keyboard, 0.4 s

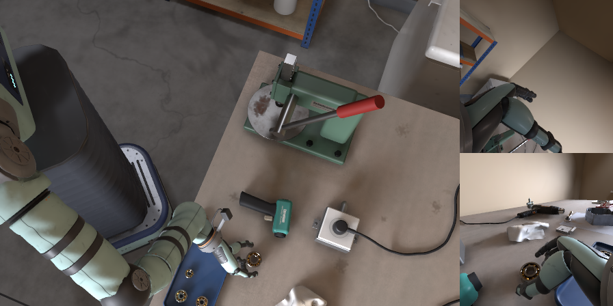R 58 1208 132, 74 67 10, 14 0 -99, 39, tips 13 3 105, 13 73 106, 5 37 62. L -192 438 580, 66 -3 -75, -75 -13 -65, 81, tips 13 10 103, 18 -89 104, 3 -89 105. Camera 1230, 0 95 32, 100 0 0

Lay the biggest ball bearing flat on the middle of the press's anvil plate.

R> d3 f10 w1 x1 index 0 2 0 middle 0 0 1
